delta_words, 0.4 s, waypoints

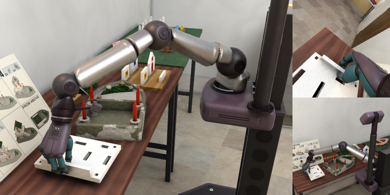R -229 580 744, 5 98 18, -26 19 -95, 7, tips 15 36 124, 23 58 126, 7 57 126, -10 40 59, -21 40 54. Camera 635, 0 43 90, 100 -1 0

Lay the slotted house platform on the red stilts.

R up 17 away 1 close 7t502518493i499491497m499490495r500501498l500501497
